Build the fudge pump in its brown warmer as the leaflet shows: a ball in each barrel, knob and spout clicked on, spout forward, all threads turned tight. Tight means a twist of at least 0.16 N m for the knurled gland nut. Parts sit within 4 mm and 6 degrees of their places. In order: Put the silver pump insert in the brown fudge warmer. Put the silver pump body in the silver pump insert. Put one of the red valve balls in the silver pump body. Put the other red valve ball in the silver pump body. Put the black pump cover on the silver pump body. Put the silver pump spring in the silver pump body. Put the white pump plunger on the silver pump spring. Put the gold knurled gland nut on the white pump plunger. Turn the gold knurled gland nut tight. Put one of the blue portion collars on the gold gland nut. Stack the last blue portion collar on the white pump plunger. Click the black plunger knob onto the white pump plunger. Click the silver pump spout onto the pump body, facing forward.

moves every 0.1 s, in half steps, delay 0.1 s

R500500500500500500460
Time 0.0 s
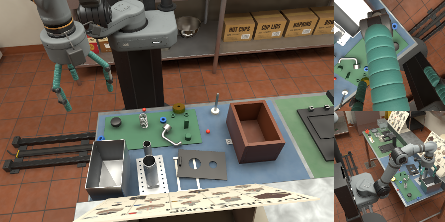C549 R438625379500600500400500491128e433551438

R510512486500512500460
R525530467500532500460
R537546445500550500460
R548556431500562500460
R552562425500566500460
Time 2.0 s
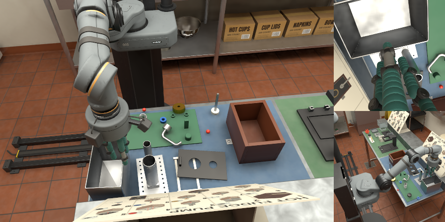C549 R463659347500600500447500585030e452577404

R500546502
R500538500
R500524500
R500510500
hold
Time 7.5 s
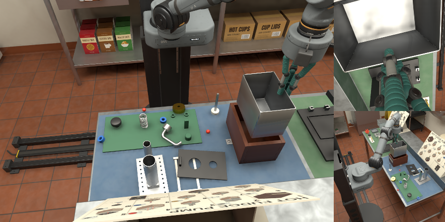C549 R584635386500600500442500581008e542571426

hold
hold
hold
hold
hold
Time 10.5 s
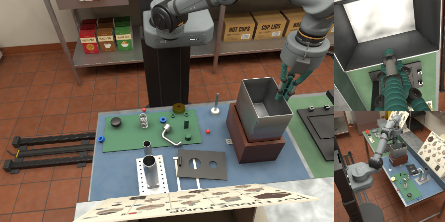C549 R584641386498600500442499582008e542573425

hold
hold
hold
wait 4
R498520502
R498544502
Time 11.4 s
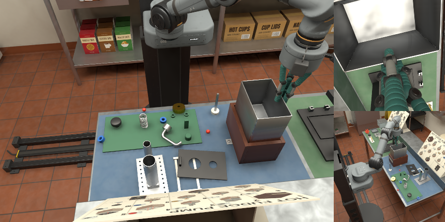C549 R584642386498600500442499582008e542573425

R498562502
R498568500
R498566502e498532494
R498558502e496536496
R500542502e500524498
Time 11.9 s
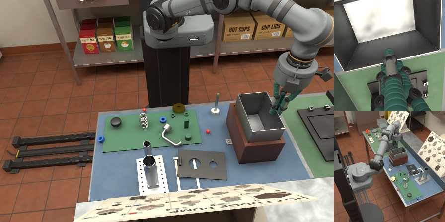C549 R584659386498600500442499582008e540580424

R500526502
R500512502
hold
hold
R498502500500500500518
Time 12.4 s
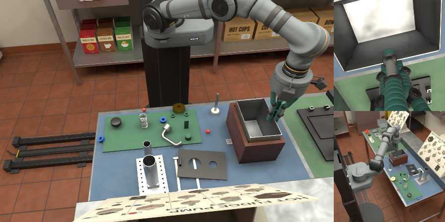C549 R584666386498600500442499582008e540583423

hold
hold
hold
hold
R500500500
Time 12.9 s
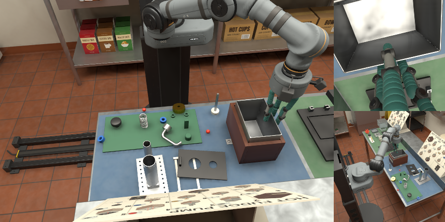C549 R584666386498600500442499582026e540583423

hold
hold
R496472498
R490444496500500500532
R464440483
R437454470
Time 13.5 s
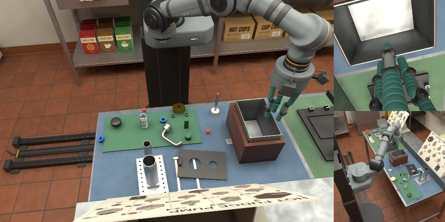C549 R583658385499600500442499581030e539580424

R415472458500498500500
R409488458
R409494458502498500500
R409494456
R407496456500498500500
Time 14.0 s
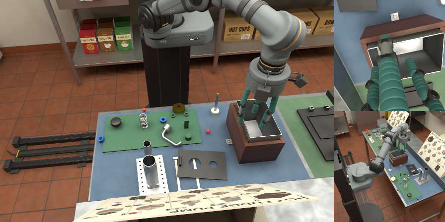C549 R559652374499600500441499581058e524574420

R407496458
R407494458500498500500
R407494456500498500500e447508479
R409496456500498500500
R409496456500496500500
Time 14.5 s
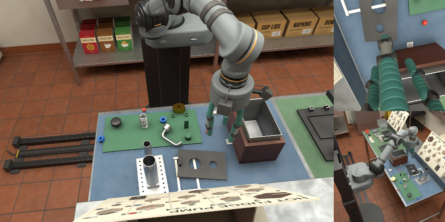C549 R534651361500600500439500579058e509573414

R409494456
R409496458
R409496458500498502500
R415494460
R433496466498498500500
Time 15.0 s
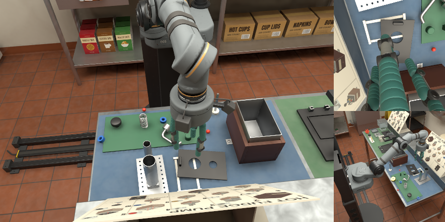C549 R509650349500600501437499578058e497577407

R453498477
R474498489
R494500496
hold
hold
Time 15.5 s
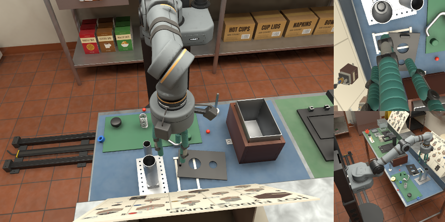C549 R501649345500600500437500577058e493580403

hold
hold
B500495500
R500500500 B500483500
B500468500
B500459499
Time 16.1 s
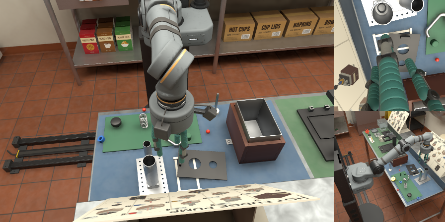C549 R499649345499600500437500577058e490580403

B500460499
B500472499
B500489500
hold
hold
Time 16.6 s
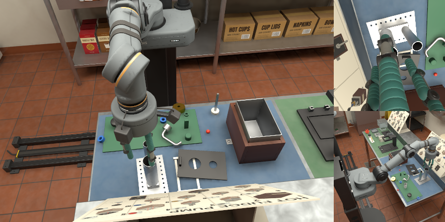C549 R480649343501600500437501578058e473580402

hold
hold
hold
hold
hold
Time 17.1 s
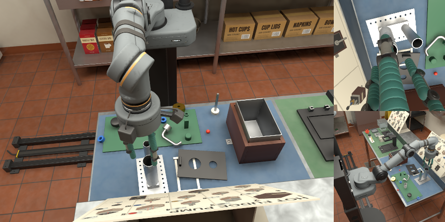C549 R482649343500600500437500578058e474580402

hold
R502520500
R506540500
R506552500
R502550498
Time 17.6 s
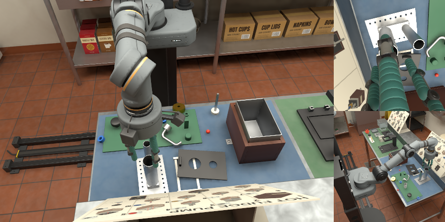C549 R482654344500600500437500577058e474581402

R500542498
R500532500
R500518500
hold
R500500500
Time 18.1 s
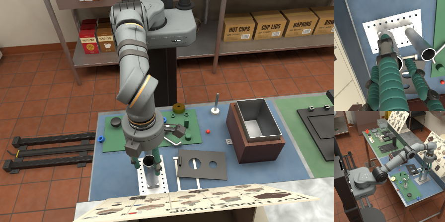C549 R483664343500600500437500578058e473584401

R500500500500500500462
hold
hold
hold
hold
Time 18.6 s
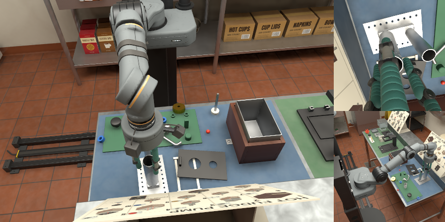C549 R483664343500600500437500578042e473584401

hold
hold
hold
hold
hold
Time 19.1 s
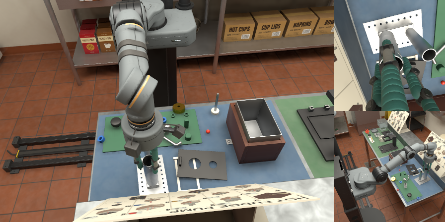C549 R483664343500600500437500578039e473584401

hold
hold
R502500500
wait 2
R512474504
R524446511
R546426519
R561424530500502500500
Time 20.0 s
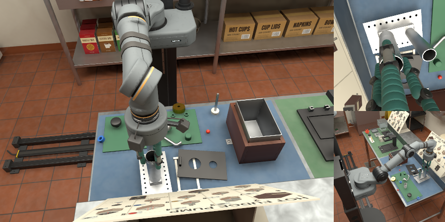C549 R486657345500600500437500578038e474581402

R577434538
R583448540500502500500
R587452540500504500500
R585452540
R587454542502502498500e546488519
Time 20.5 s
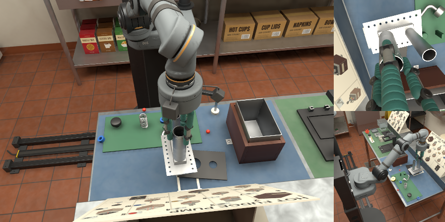C549 R507642355500600499439500579039e485571410

R585456542
R585454540500502500500
R585454540500504500500
R587456540
R585460540
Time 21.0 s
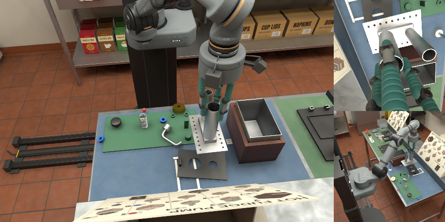C549 R531630366500600500441500581039e499568416

R587470542500502500500
R587482542
R569494534500502500500
R545502523
R520502511
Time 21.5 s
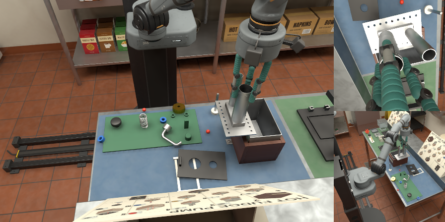C549 R552626377499600499442500582038e515567421

R506498504502500498500
hold
hold
hold
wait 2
R496498504
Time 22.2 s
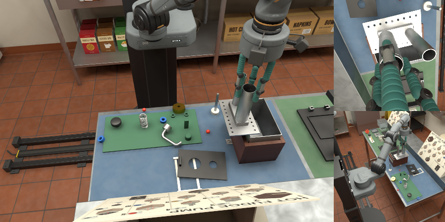C549 R554626377500600500442500582038e517568421

hold
R498496504502500500500
hold
hold
B500505500
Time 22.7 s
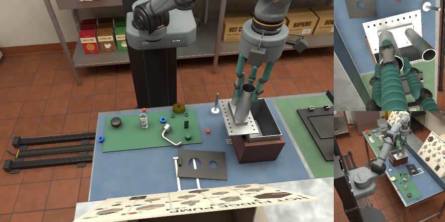C549 R553626377500600500443500582038e517568421

B500517500
B500531500
B500540500
B499538500
B499526500
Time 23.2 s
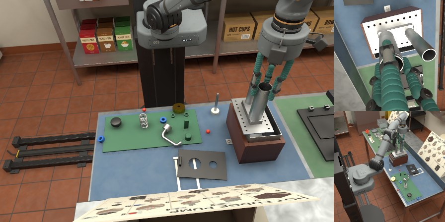C549 R568626379500600500442500582038e528568422

hold
hold
hold
hold
hold
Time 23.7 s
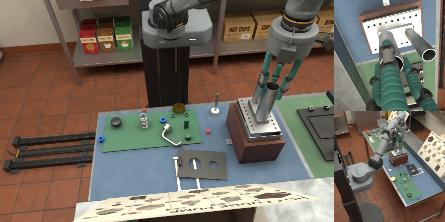C549 R570626379500600500443500582038e534568423

hold
hold
R498500500502500500500
R502506502502498500500
R502508502
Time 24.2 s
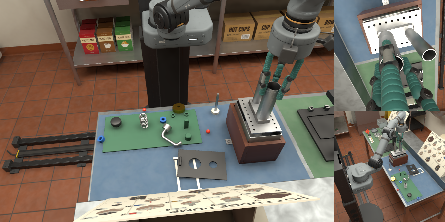C549 R571627379500600501442500582038e535568422

R498508502
R498514504502500500500
R498518504
R498512504
hold
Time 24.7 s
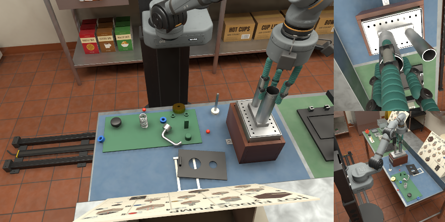C549 R571631379500600501442499581038e534569422

hold
hold
R500524500
R500552500
R496572502
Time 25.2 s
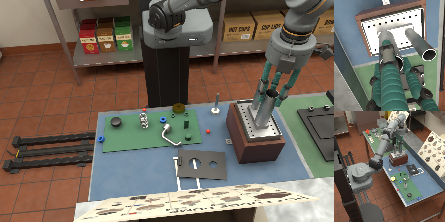C549 R572635379500600500442500581038e533570422

R496578502
R498580502
R498574502
R498554502
R498532502
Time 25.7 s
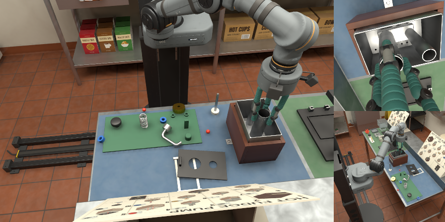C549 R571657379500600501442499581038e530576421

R500512502
hold
R500498502
hold
R498502502500500500517
hold
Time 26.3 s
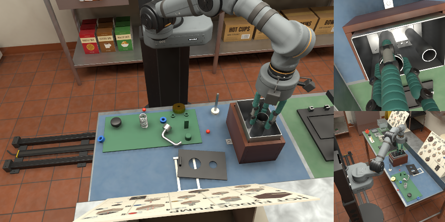C549 R571660379500600501442499581038e531578420

hold
hold
hold
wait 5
R502500498
hold
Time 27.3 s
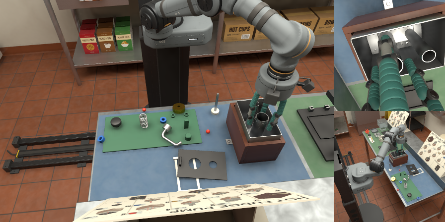C549 R571660379500600501442499581056e530578420

hold
hold
R498470502
R492442504500504500478
R468434513500514500500e468466517
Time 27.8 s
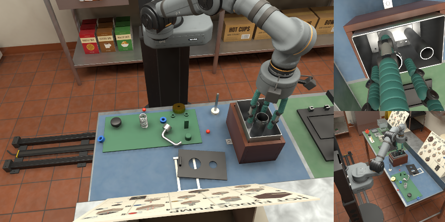C549 R571656379500600501442499581056e531577420

R441448524500522500500
R421478532500530500500
R413508536500534500500
R417536536500534500500
R425554534502530500500
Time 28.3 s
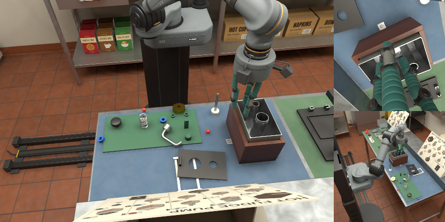C549 R553650386501600499464501593034e515567428

R435572528502526502500
R445584523500522502500
R455592519500518500500
R462588517500516498500
R470570513500512498500
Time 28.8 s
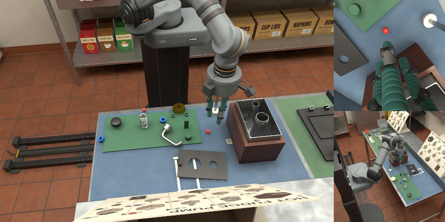C549 R537672393500600500485500599034e504569432

R480548509500508500500
R490526504
R498508500
hold
hold
hold
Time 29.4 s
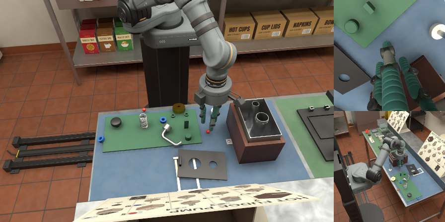C549 R534681394500600500490500600034e503573432

R498520502500508500500
R498540502500516500500
R498550502500514500500
R500546500500510500500e504534492
R500536502
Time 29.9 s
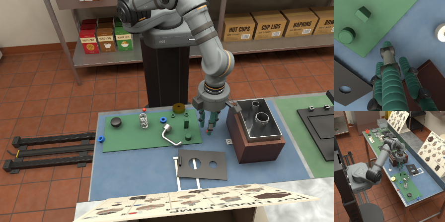C549 R533689394500600500499500600034e504577430

R498524502
R500514500
R500512500
R500512500500500498475
hold
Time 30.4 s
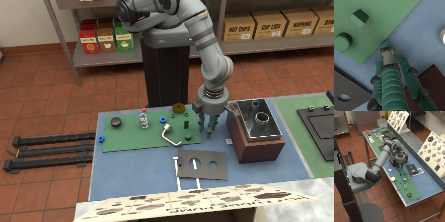C549 R533693395499600500501500600033e505581429

hold
hold
hold
hold
hold
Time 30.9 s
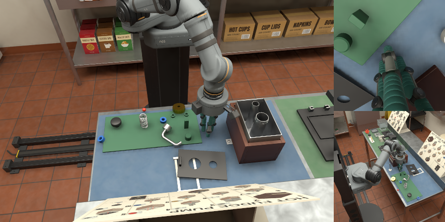C549 R533694394500600500501500600018e504581429

hold
hold
hold
R500506500502500502517
hold
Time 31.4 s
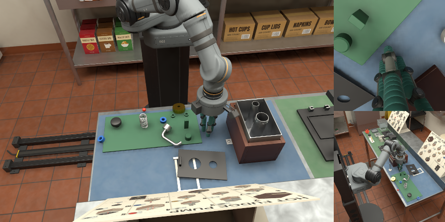C549 R533694394501600500501500600017e504581429

hold
hold
hold
hold
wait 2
R500470500
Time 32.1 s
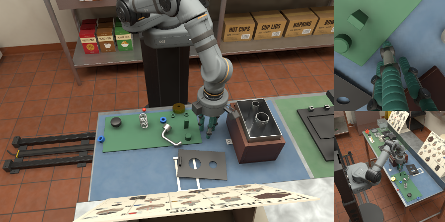C549 R533694395500600500501500600034e505582429

R500440500
R500430500
R500446502
R500472500
R500492500500500500500
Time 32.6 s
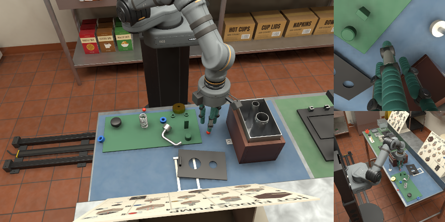C549 R533681395500600500501500600034e502574432

hold
R500500500
R500504500500498500500
R502520498500492500500
R502540496502486500500
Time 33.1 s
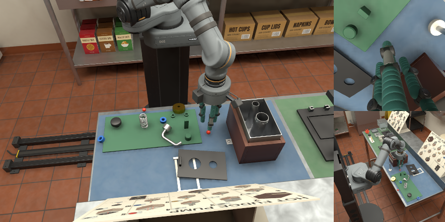C549 R533681394500600500500500600034e502573432

R502550494500486500500
R502548496500490500500
R500536500500494500500
R500524500
R500514500
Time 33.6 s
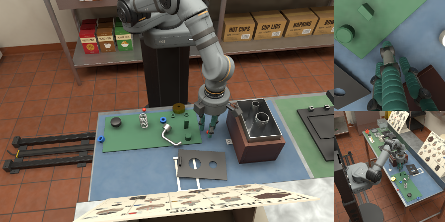C549 R534692394500600501490499600034e505580428

R500508500
R500504500
hold
hold
R500500500500500500475
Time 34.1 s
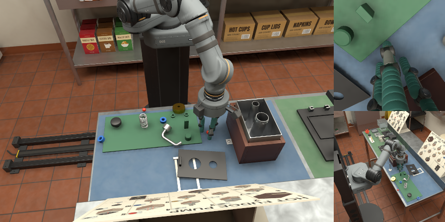C549 R534694394500600500490500600034e505582428

hold
hold
hold
hold
hold
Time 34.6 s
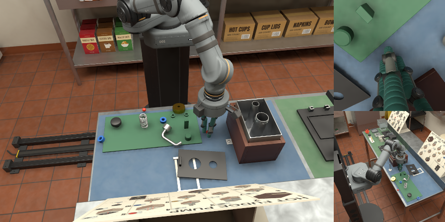C549 R534694394500600500490500600015e505582428

hold
hold
R500500500500500500490
hold
hold
hold
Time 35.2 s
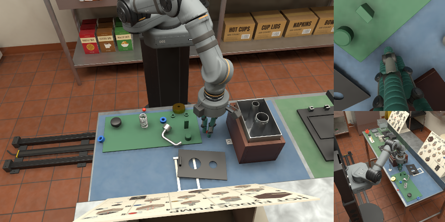C549 R534694394500600500490500600014e505582428

hold
R504474500
R508444500500498500500
R518422500500494500500
R526414501500490500500
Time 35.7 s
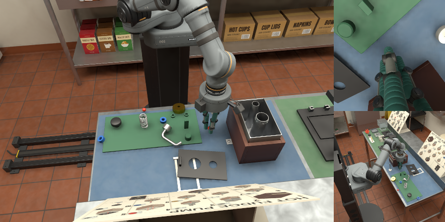C549 R535686394500600500489500599014e504578429

R532408499502488502500
R538408501502488502500
R542410501500486502500e514476514
R546414501500484500500e520482507
R560426502502480500500
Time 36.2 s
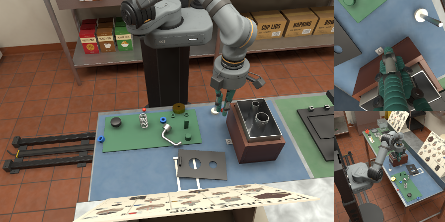C549 R545661394500600500477500597014e506567434

R576440500502476500500
R586456500500472502500
R588468500498470502500
R572480502500476500500
R552490501500484500500
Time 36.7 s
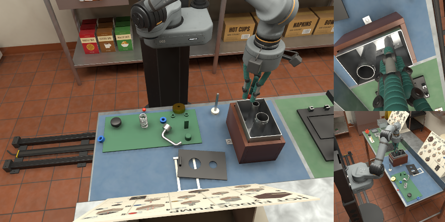C549 R565647395500600500454500589014e519565433

R526496499
R508498500500496498500
R500500500500498498500
hold
R500504500
